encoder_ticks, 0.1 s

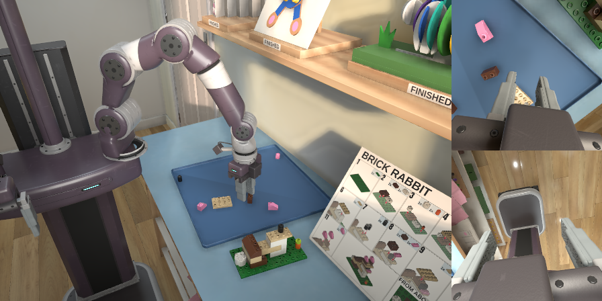R joints -18 4 6 124 0 46 18, 336 -97 260, 0 0 -100, 0 -100 0, 94. L joints 55 17 40 95 1 28 -32, 269 481 102, 1 0 -100, 39 -92 0, 30. Torso joints 677. Base. Camera 974 114 742, -78 34 -52, 43 90 -5
1840,2094,2117,3463,2048,2568,2255,94,2669,2243,2502,3129,2055,2362,1685,30,677,0,0,2048

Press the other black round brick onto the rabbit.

1840,2094,2117,3463,2048,2567,2256,94,2739,2189,2541,3208,2045,2303,1750,30,677,0,0,2048
